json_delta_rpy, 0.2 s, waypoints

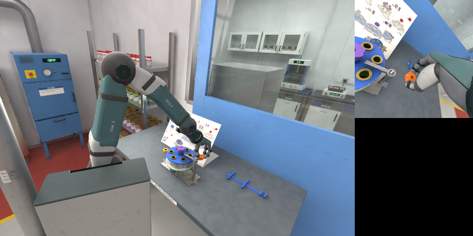R 164 -443 206, 0 0 -100, 20 -98 0, 22, tips 15 27 125, 22 65 126, 4 63 125. Base. Camera -458 -56 729, 85 -33 -40, -34 -94 5

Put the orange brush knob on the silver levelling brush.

{"arm": {"position": {"x": 42.5, "y": 7.4, "z": 5.2}, "rotation": {"roll": 0.5, "pitch": -0.5, "yaw": 5.0}, "grip": 0.07, "thumb": {"thumb_x": 1.3, "thumb_y": 14.2, "thumb_z": -3.8}, "index": {"index_x": -1.1, "index_y": -10.4, "index_z": -3.0}, "middle": {"middle_x": 0.4, "middle_y": -3.2, "middle_z": -1.0}}, "base": {"forward": -0.2, "left": 0.0, "turn_left": 0.0}}
